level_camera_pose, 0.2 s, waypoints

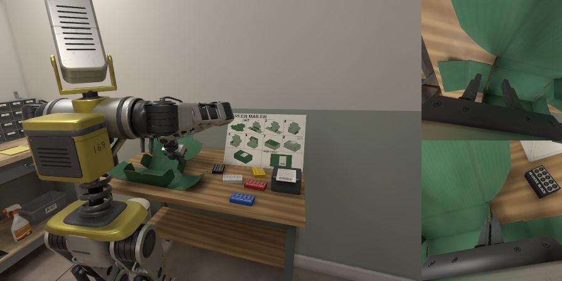R -173 445 1078, 22 82 52, 92 0 -39, 2. L -376 415 1179, -9 97 -21, 92 -1 -40, 45. Base. Camera 519, -1 30 95, 100 5 0
R457611520522582552592500461002 L406604545491597479592499460045 B500500500

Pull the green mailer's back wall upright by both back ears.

R457612520522582552592500461000 L405610544491597479592500461045
